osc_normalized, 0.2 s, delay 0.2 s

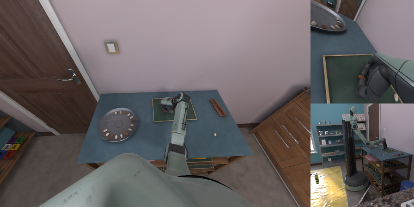R 477 488 824, 0 0 -100, -14 99 0, 1, tips 22 41 129, 24 70 130, 8 53 90, -13 48 79. Base. Camera 74 63 1602, 37 53 -76, 82 -58 0

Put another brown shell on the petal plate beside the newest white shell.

[0.000, 0.000, 0.081, 0.000, 0.000, 0.000, 1.00, 0.000, 0.000, 0.000, 0.000, 0.000, 0.000, 0.000, 0.001, -0.021, 0.000, 0.000, -0.013, 0.000, 0.000, 0.000]
